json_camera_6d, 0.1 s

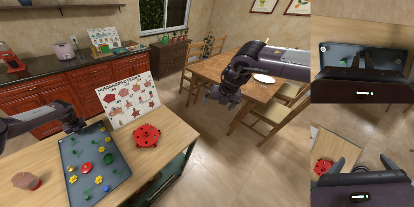R 305 10 584, 9 53 84, 95 22 -24, 110. L -493 187 774, -15 59 79, 79 -42 46, 14. Base. Camera 678, 0 -75 -66
{"right": {"position": [0.305, 0.010, 0.584], "rotation": [0.307, -0.820, 0.484, 0.948, 0.216, -0.235], "gripper": 0.110}, "left": {"position": [-0.493, 0.187, 0.774], "rotation": [-0.601, -0.690, 0.404, 0.785, -0.415, 0.459], "gripper": 0.014}, "base": [0.000, 0.000, 0.000]}

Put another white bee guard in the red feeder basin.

{"right": {"position": [0.305, 0.010, 0.585], "rotation": [0.307, -0.820, 0.484, 0.948, 0.216, -0.235], "gripper": 0.110}, "left": {"position": [-0.493, 0.181, 0.770], "rotation": [-0.601, -0.690, 0.404, 0.785, -0.415, 0.459], "gripper": 0.012}, "base": [0.000, 0.000, 0.000]}
